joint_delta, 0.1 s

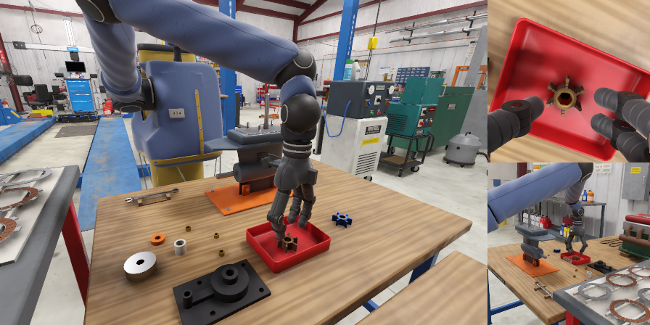R joints 117 8 -126 82 -62 31 55, 870 20 65, -1 0 -100, -31 95 0, 50, tips 0 -37 177, 15 35 178, -15 35 178. Torso joints 443. Camera 1212 -310 384, -81 48 -33, 50 87 2

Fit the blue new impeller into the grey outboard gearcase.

R513474504479491525478501t500500500i500501500m500500500
